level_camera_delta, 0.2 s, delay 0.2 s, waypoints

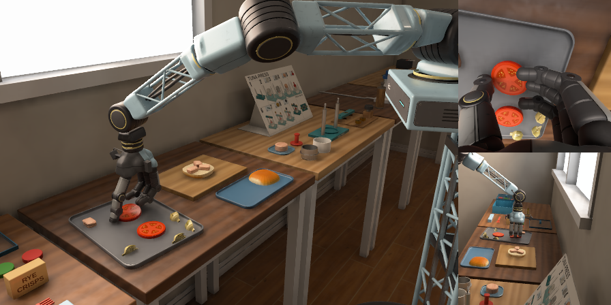R -268 577 1071, 3 100 4, 62 -5 78, 67, tips 0 -97 173, 30 -19 147, 0 -7 163, -30 -19 148. Base. Camera 606, 0 36 93, 100 0 0

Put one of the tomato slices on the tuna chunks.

R506499505500500500486t500501500i500500501m500498499r500500501 B500500500
